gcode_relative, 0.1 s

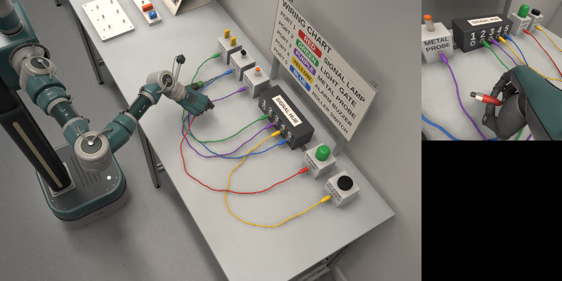R 532 -390 74, 32 22 -92, 56 -83 0, 2, tips 18 34 106, 18 58 108, 7 45 63, -10 43 56, -22 42 51. Base. Camera 124 -1181 1300, 25 45 -86, 87 -49 0

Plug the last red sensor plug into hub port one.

G91 G1 X9.8 Y-11.6 Z1.2 A-0.1 B0.1 C-3.8 S0.6
